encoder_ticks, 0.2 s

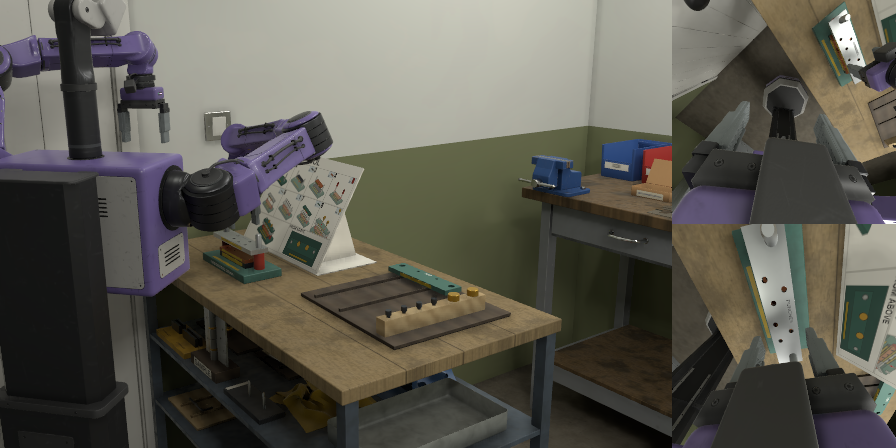R joints 112 30 66 87 -42 -94 33, 548 -123 133, 1 0 -100, 74 -68 0, 60. L joints 151 20 54 86 1 -110 83, 461 91 361, 0 0 -100, 0 -100 0, 94. Torso joints 751. Base. Camera -1212 -800 621, 94 23 -26, 23 -97 -1
3323,2386,2803,3042,1571,973,2421,60,3764,2279,2662,3031,2057,794,2993,94,751,0,0,2048

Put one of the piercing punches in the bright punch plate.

3383,2568,2781,3232,1553,948,2442,60,3765,2278,2662,3031,2058,793,2994,94,751,0,0,2048
